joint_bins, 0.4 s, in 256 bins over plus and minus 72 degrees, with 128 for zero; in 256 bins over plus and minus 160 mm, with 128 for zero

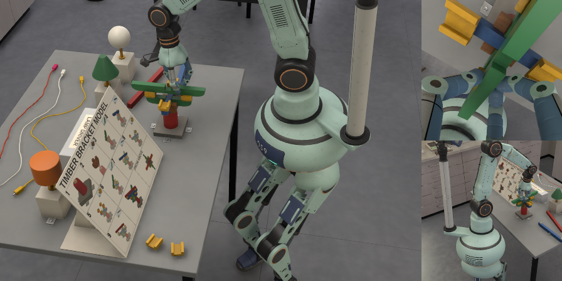R joints 47 6 120 14 58 79, 245 -230 177, -4 18 -98, -70 -71 -10, 12, tips 0 -18 147, 6 10 143, -7 10 143. Torso joints 249. Base. Camera 955 967 1225, -42 -60 -68, -82 58 -1

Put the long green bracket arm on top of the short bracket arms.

127 129 128 128 127 129 0 128 128 128 128 128 128 128 128 128 128 128 128 128
